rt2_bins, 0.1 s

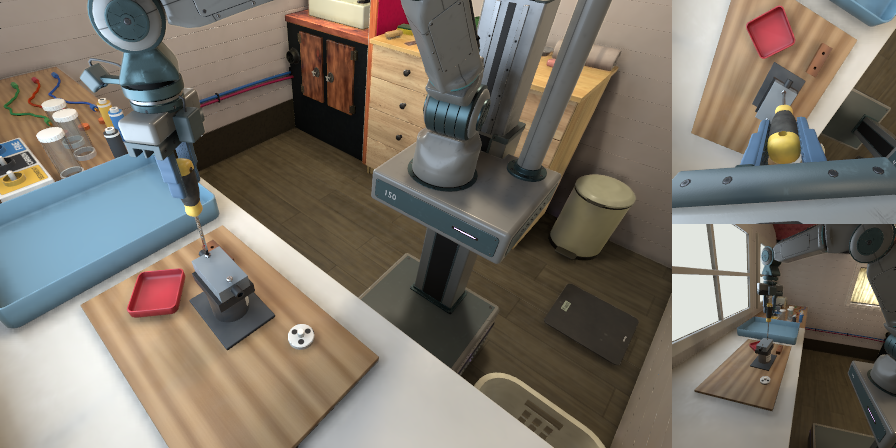R 612 -142 290, 1 0 -100, -86 -51 -1, 29. Camera 793 328 616, -54 -50 -67, -68 74 0

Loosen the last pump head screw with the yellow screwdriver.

0 128 128 128 127 129 149 209
